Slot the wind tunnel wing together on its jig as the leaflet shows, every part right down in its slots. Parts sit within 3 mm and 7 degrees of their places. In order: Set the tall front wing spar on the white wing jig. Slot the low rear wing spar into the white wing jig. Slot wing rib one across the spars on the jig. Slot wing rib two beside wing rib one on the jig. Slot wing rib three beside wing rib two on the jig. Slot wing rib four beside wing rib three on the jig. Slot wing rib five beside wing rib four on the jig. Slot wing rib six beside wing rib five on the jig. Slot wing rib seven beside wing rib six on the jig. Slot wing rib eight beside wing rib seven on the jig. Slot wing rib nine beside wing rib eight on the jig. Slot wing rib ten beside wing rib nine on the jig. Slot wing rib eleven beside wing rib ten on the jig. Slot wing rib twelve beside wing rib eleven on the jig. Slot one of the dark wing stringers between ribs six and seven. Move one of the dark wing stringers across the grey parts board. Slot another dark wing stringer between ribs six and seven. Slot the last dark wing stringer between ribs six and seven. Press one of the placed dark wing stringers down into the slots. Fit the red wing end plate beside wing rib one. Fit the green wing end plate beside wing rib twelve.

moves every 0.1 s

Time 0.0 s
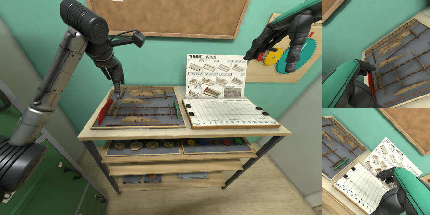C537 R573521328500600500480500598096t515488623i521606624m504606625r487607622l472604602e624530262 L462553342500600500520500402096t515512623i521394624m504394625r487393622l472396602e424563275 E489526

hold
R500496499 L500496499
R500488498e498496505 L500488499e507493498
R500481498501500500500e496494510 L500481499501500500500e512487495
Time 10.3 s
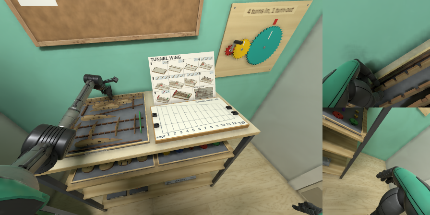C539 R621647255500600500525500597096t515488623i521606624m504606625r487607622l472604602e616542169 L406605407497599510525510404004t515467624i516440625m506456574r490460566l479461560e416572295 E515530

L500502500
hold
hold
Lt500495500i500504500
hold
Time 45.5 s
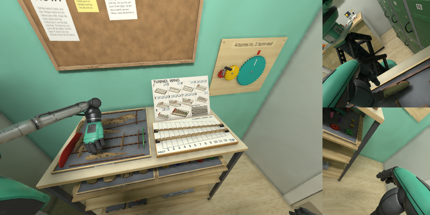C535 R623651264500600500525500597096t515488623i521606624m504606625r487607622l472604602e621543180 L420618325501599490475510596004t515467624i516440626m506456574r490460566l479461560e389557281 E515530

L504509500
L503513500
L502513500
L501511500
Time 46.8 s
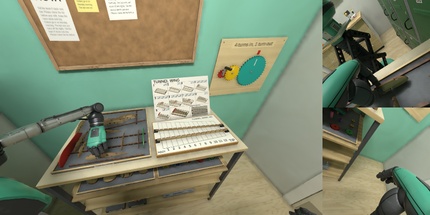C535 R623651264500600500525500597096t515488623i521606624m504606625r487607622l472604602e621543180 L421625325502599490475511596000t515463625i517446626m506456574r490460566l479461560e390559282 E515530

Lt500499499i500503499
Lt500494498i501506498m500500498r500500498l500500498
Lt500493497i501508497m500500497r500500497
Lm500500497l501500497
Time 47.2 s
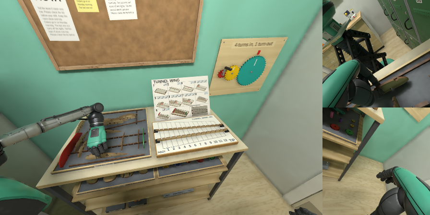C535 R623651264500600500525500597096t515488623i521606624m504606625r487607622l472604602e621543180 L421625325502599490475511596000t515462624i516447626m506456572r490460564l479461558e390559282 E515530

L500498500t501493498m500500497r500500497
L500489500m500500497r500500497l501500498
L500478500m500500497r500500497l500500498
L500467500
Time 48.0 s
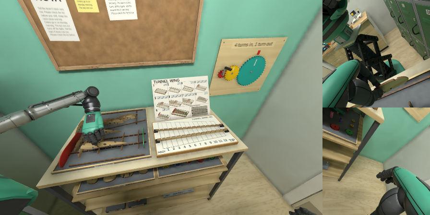C535 R623651264500600500525500597096t515488623i521606624m504606625r487607622l472604602e621543180 L425603327503599490468511594000t515462624i516448625m506456566r490460559l479460554e388551282 E515530

L532487512499482501500
L534497512498481501500
L535500512498481500500r499499499l500499499
L535500512499481500500
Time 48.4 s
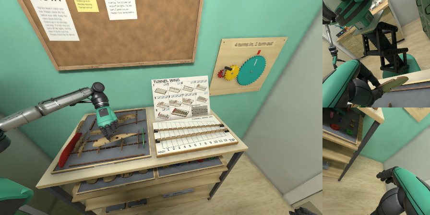C535 R623651264500600500525500597096t515488623i521606624m504606625r487607622l472604602e621543180 L439601332504599488444512582000t515462624i516448625m506455565r490459558l478459552e392552286 E515530

L535500513499480501500
L535500513499480501500
L535500512500480500500
L535500512500480500500
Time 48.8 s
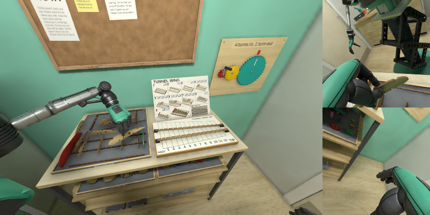C535 R623651264500600500525500597096t515488623i521606624m504606625r487607622l472604602e621543180 L454601338506599488423512563000t515462624i516448625m506455565r490459558l478459552e395554290 E515530

L535500512500481500500
L535500512499481500500
L535500512499480500500
L535500513500480500500
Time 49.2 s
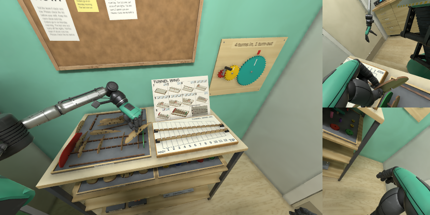C535 R623651264500600500525500597096t515488623i521606624m504606625r487607622l472604602e621543180 L468601343508599488409512539000t515462624i516448625m506455565r490459558l478459552e398555293 E515530

L535500513500480501500
L534500512500481501500
L535500512500481500500
L535500512500480500500e508498507
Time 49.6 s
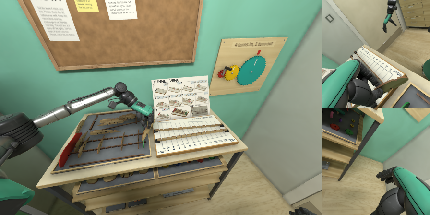C535 R623651264500600500525500597096t515488623i521606624m504606625r487607622l472604602e621543180 L483601348510599489401511513000t515462624i516448625m506455565r490459558l478459552e402557296 E515530

L535500512500480501500
L535500513500480501500
L535501513500480500500
L532509511500483500500
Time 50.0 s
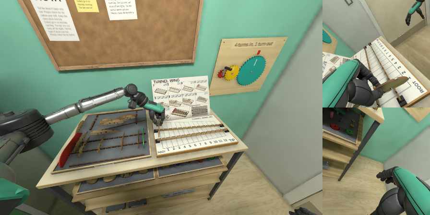C535 R623651264500600500525500597096t515488623i521606624m504606625r487607622l472604602e621543180 L497602354511599491402510485000t515462624i516448625m506455565r490459558l478459552e407556299 E515530

L526521509500486500500
L516529506500490500500
L507527503
L501519500
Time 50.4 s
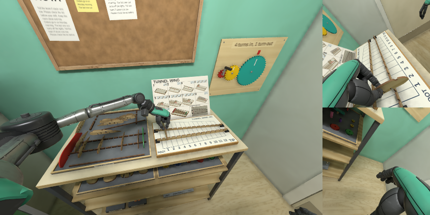C535 R623651264500600500525500597096t515488623i521606624m504606625r487607622l472604602e621543180 L503612356512599491404509474000t515462624i516448625m506455565r490459558l478459552e411560301 E515530

hold
hold
L500500500
hold
L500501500501500501500
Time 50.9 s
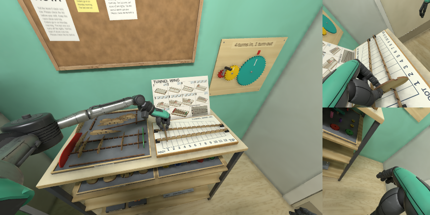C535 R623651264500600500525500597096t515488623i521606624m504606625r487607622l472604602e621543180 L503613356512599492404509474000t515462624i516448625m506455565r490459558l478459552e411561301 E515530

L500502499502499501500
L500503499502498501500
L500504499502498501500t502492497i501506498r500499500
L501505499
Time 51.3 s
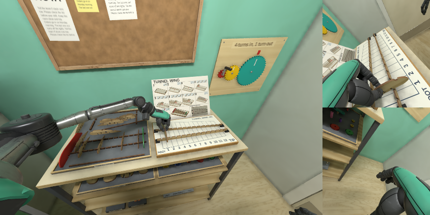C535 R623651264500600500525500597096t515488623i521606624m504606625r487607622l472604602e621543180 L503614356511599494404509472000t515462624i516447625m506455565r490459557l478459552e411560301 E515530

L501505499
L500505500501500500500
L500505499502500501500e498497500
L500505498504500501500
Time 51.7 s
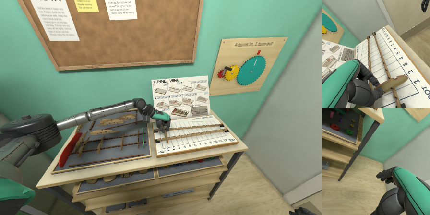C535 R623651264500600500525500597096t515488623i521606624m504606625r487607622l472604602e621543180 L503617356510599496404508472000t516462624i516447626m506455565r490458558l478459552e411560301 E515530

L501504498505500501500
L500503498504500500500
L500504498504500500500
L499505499503499501500
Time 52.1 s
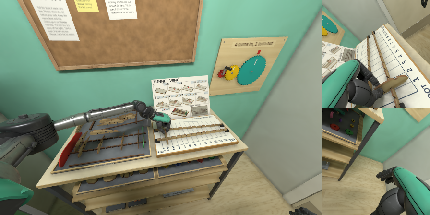C535 R623650264500600500525500597096t515488623i521606624m504606625r487607622l472604602e621543180 L503618355509600502404509473000t516462624i516447626m506455565r490458558l478459552e409560300 E515530

L500505499t500493498
L500505500501500500500
L500506500
L500500500500500500500
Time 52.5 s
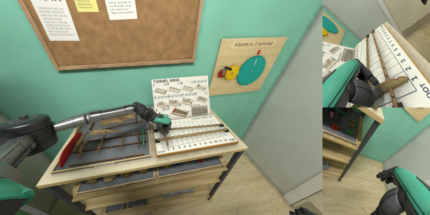C535 R623650264500600500525500597096t515488623i521606624m504606625r487607622l472604602e621543180 L503620355509600504404509472000t516462624i516447626m506455565r490458558l478459552e409561300 E515530

L500498501
L500498501
hold
hold
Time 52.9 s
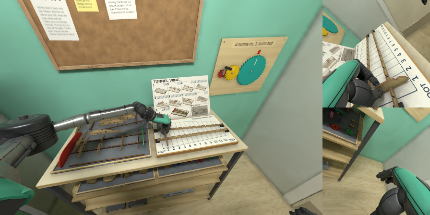C535 R623650264500600500525500597096t515488623i521606624m504606625r487607622l472604602e621543180 L503619355508600504404509472000t515462624i516447626m506455565r490458558l478459552e409560300 E515530

hold
hold
L500499501
L500497501499500500500
